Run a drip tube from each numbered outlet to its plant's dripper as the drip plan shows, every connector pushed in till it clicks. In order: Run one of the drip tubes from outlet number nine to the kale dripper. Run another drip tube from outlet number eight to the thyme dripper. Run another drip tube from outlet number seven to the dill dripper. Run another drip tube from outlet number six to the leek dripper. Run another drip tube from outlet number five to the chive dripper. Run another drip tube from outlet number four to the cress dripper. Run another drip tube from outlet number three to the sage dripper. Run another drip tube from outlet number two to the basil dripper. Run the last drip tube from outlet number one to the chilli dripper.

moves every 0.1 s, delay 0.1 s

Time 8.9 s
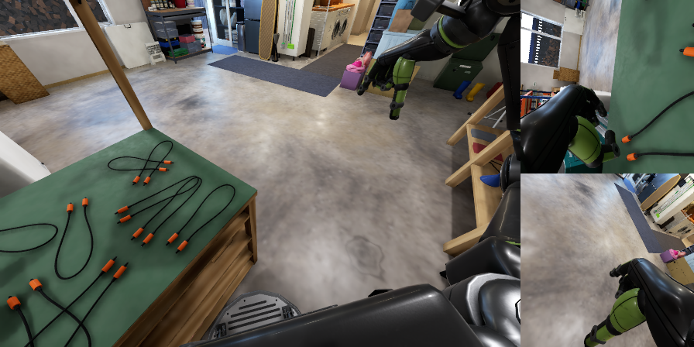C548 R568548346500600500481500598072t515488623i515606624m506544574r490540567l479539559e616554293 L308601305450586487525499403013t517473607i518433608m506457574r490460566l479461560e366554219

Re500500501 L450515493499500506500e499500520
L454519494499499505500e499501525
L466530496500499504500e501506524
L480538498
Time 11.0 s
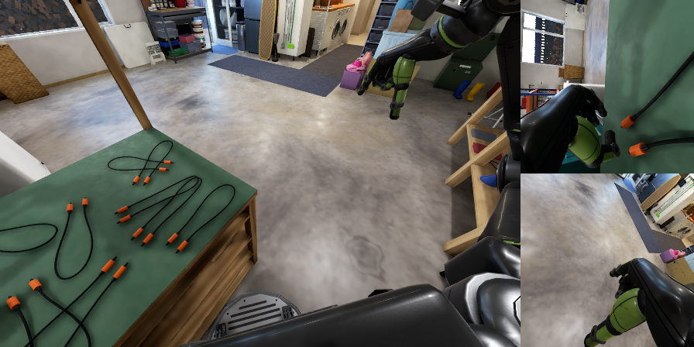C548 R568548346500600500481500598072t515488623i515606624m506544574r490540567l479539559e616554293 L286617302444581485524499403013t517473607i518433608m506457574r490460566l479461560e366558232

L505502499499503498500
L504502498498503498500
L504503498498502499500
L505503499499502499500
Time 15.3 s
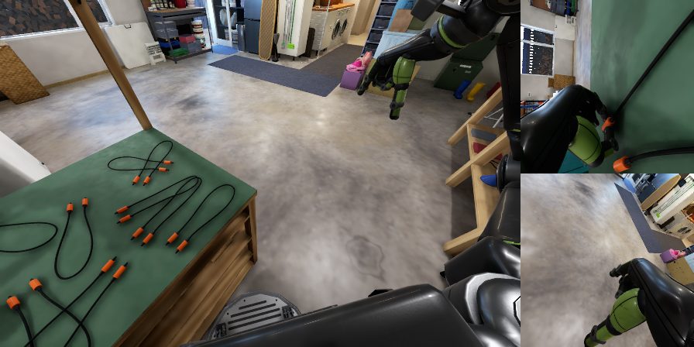C548 R568548346500600500481500598072t515488623i515606624m506544574r490540567l479539559e615554294 L289625306447584486516494401002t518467606i520444608m506457571r490460563l479461557e367561237

Lm500500497r500500497l500500498
L500499500500500500500
Lm500500497r500499497l500500498
hold
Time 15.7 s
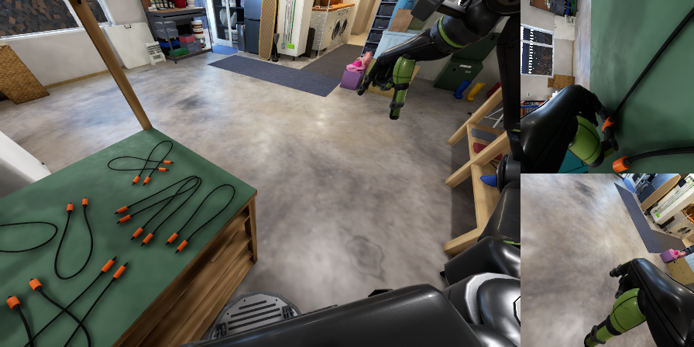C548 R568548346500600500481500598072t515488623i515606624m506544574r490540567l479539559e615554294 L289625306448584486516494401002t518467607i518444608m506456567r490460560l479460554e367561237

Lt499496497m500500497r500499498l500499498
hold
Lt499497498i501506497
Lt500499499i500502499m500500501l500501501
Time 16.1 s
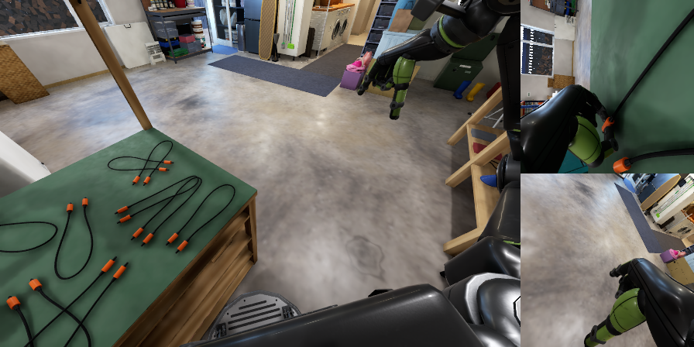C548 R568548346500600500481500598072t515488623i515606624m506544574r490540567l479539559e616554293 L289625306448584486516494401002t518467607i518444608m506456564r490459557l478459552e367561237

Lt500501500i500499500r500500501
Lt500504500i499496500
Lt500505500i499495500
L500499499
Lt500499500
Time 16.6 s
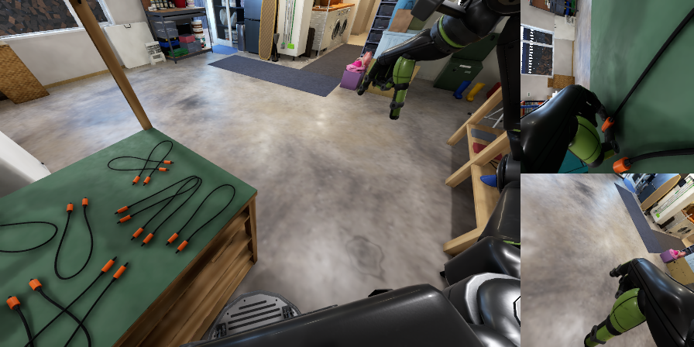C548 R568548346500600500481500598072t515488623i515606624m506544574r490540567l479539559e616554293 L289625306448584486516494401007t518471607i518441608m506456565r490459558l478460553e367561237

Lt500498500
L501500499501500500500
L501501498505500501500i500498501
L501503497508500502500
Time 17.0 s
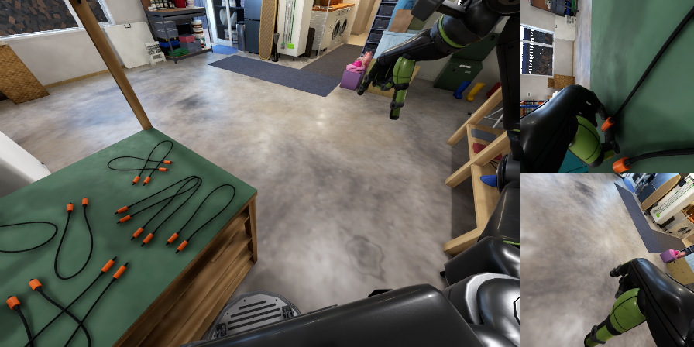C548 R568548346500600500481500598072t515488623i515606624m506544574r490540567l479539559e616554293 L289625306447584487516494401007t518470607i518439608m506456565r490459558l478460553e367561237

hold
Lt501501501
L501502499500500500500
hold
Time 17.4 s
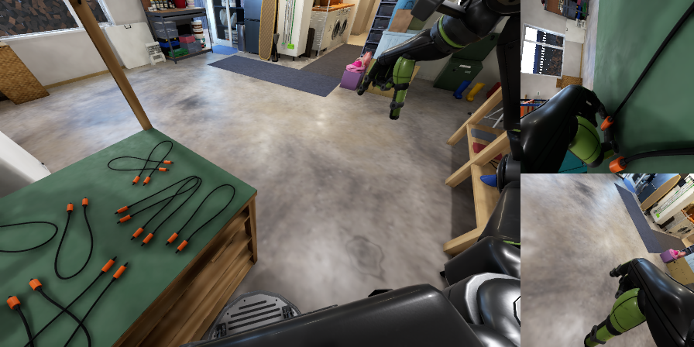C548 R568548347500600500481500598072t515488623i515606624m506544574r490540567l479539559e615554294 L289625306446584493516502401007t518469606i518438608m506456565r490459558l478460553e366562233

Lt501502501
Lt500496501i500505501m500500509r500501508l501501507
L501503499i501505500
L500504499t500496500i501505500
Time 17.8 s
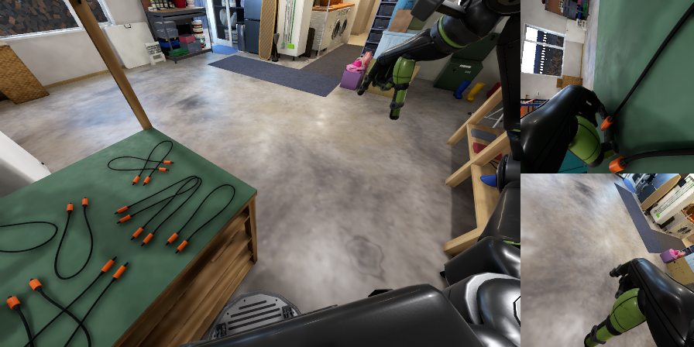C548 R568548346500600500481500598072t515488623i515606624m506544574r490540567l479539559e615554294 L289625306446584493516502401006t518469606i518438608m506457567r490460560l478461555e366561233

L500504499t500497500i501506500
Lt500500499i500503499
Lt501497497i501505497m500500498r500499498l500499498
Lt501494496i501507495m500500497r500500497l501500497
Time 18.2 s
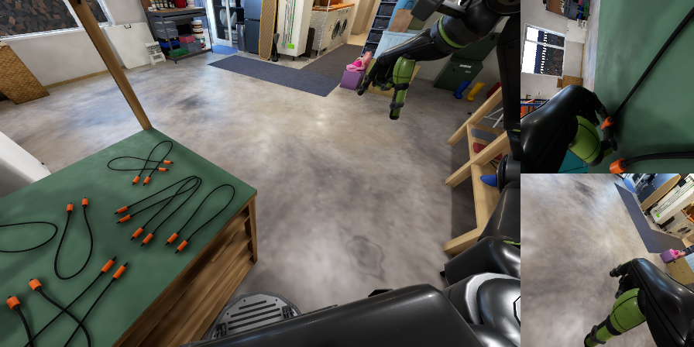C548 R568548346500600500481500598072t515488623i515606624m506544574r490540567l479539559e615554294 L289625306446584494516503401002t517466607i518442608m506457574r490460566l479461560e366562233

Li501507497m500500497l501500497
Lt500494498i501508497m500500497r500500497l501500497
Lm500500497r500500497
Lm500500497r500500497l500500498
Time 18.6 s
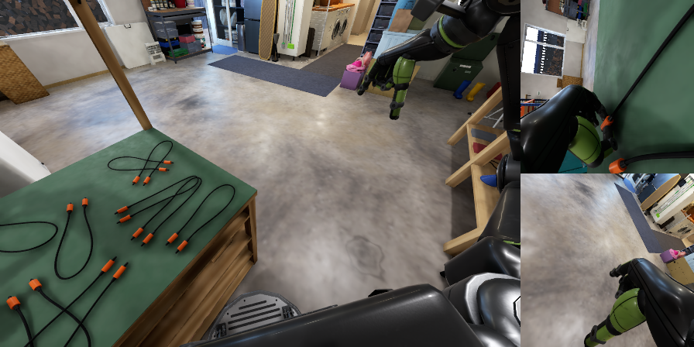C548 R568548346500600500481500598072t515488623i515606624m506544574r490540567l479539559e615554294 L289625306446584494516503401002t518466605i518442607m506456570r491460563l480461556e366562233

Lt501493497m500500497r500500497l500500498
hold
Lm500500497r499499497l500499498
hold
hold
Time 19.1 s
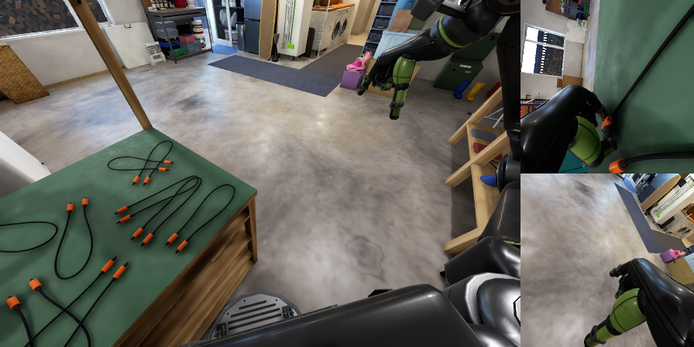C548 R568548346500600500481500598072t515488623i515606624m506544574r490540567l479539559e615554294 L289625306446584494516503401002t518466605i518442607m507456565r490459557l479460552e366562233

Rt500506502i500494502 L502495498t501492497i502510496m500499498r500498499l500499499
Rt500512502i500489502 L503486499501501500500t501487493i503514492m500499499
Rt500511501i500488501 L507475501507500501500t501488494i503513492m500499499l500499499
Rt500510499i500489497 L514470501513500502500t501492496i502509495r500499499l500499499
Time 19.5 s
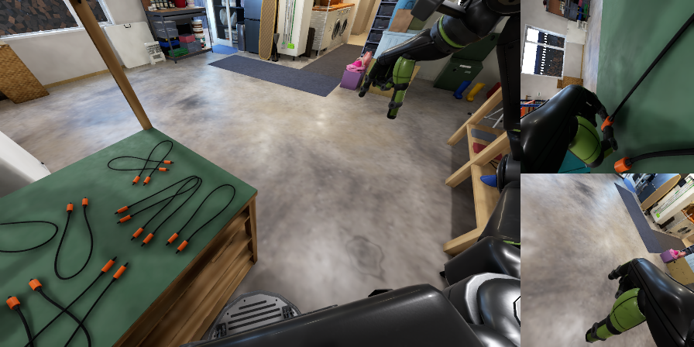C548 R568548346500600500481500598055t515498625i515594626m506544574r490540567l479539559e616554293 L291620306446584497516506401002t518466606i518442608m507455563r490458557l478459551e366559228

Rt500508495i500490491 L518469502517500503500t500494497i501507496
Rt500510489i501488483 L519472503518500503500t501492496i502508495
Rt501511484i501490486 L517478503516500502500t501491496i502510494
Rt501510487i501491492 L514483503513500502500t501489495i502511493
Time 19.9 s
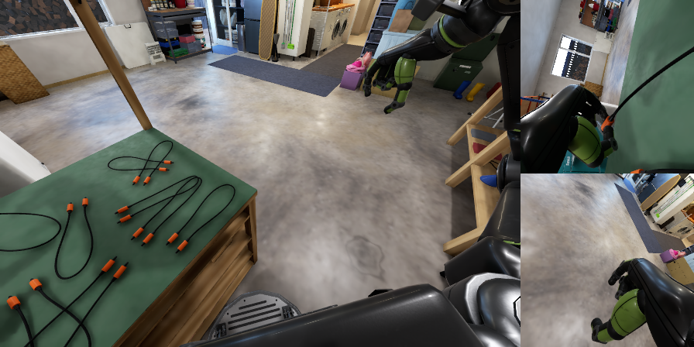C548 R568548346500600500481500598036t516510617i516579612m506544574r490540567l479539559e616554294 L297609308442580515515529405002t518466606i519442608m507455563r490457556l478458551e366556218

Rt501511493i500497498 L512484502511500501500t501490496i502510494
Rt499503497i500495499 L512484502511500501500t500494497i501507496
Rt500503499i500499500 L512483501511500502500
Rt500502499i501496499m500500499r500500499l500500499 L513483502511500502500i501507496
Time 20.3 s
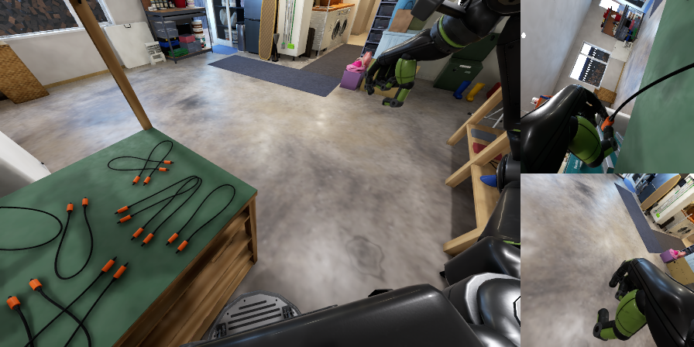C548 R568548346500600500481500598023t516520607i517573608m506544574r490540567l479539559e616554294 L302603310440575528514545412002t518466606i518442608m507455563r490457556l478458551e367555211

Ri500499500m501500500l500499500 L512482502511500501500
Rt500502499i501495499m500500499l500500499 L515478503514500502500
Rt500501500i500500501m500500501l500500501 L518473504517500503500
Ri500501500 L521468505519500503500i502508495
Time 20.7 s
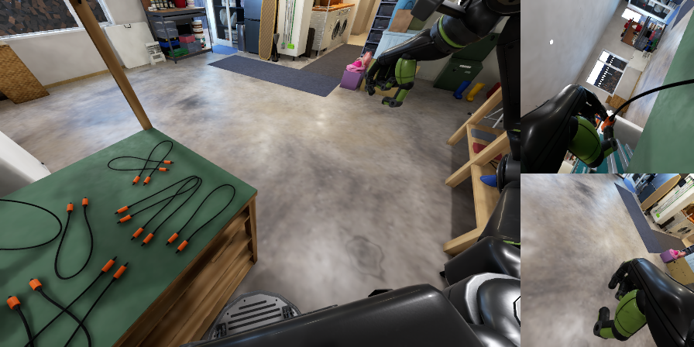C548 R568548347500600500481500598019t516523606i517569607m506544574r490540566l479539559e616554294 L308594312438566542512561422002t518466606i518442608m507455563r490457556l478458551e368555206

L522466505519500502500t501492496i502509494
L524462504519502502500t501490495i502511493
L525458503518503502500t501488494i502512492
Re501500500 L524454500517504501500t501487493i503513491e505509487
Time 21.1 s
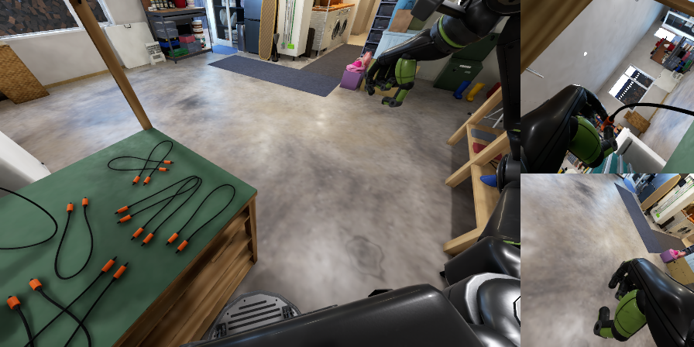C548 R568548347500600500481500598019t516523606i517571607m506544575r490540566l479539560e616554294 L318578314437549560509581442002t518466606i518443608m507455563r490457556l478458551e369555201

L524452499515506501500t501485492i503515490e505509488
L523450497512507500500e505507488
R499499499 L523449496509508499500t501487493i502514491
R486504499500501503500 L522450495507509499500t501492496i501509494m500500499
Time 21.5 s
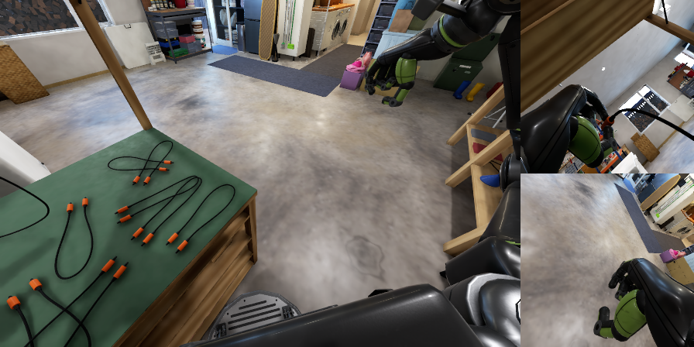C548 R568548346500600500481500598019t516523606i517571607m506544575r490540566l479539560e616554293 L328556314443535574504591460002t517466606i519443608m507455563r490457556l478458551e371558195

R471508498499501507500e496501506 L521449494507510499500t501495498i500507496
R463509498499501509500e494501508 L521449494506511499500
R462509497499502509500 L521449494506510499500
R462510497499502509500 L522450495506510499500
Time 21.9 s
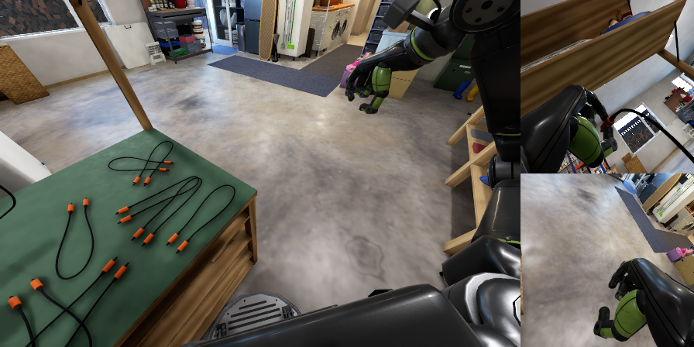C548 R555552346490599499483499598019t517523606i517571607m506544575r490540566l479539560e614555296 L337535312456529585501595468002t518466606i518443608m507455562r490457556l478458551e373559191

R463510498499502509500 L523450497506510498500
R463509498499502508500 L526451500506509498500
R463509497499502508500 L530454504505509499500
R463510497499502509500 L534458509505508499500
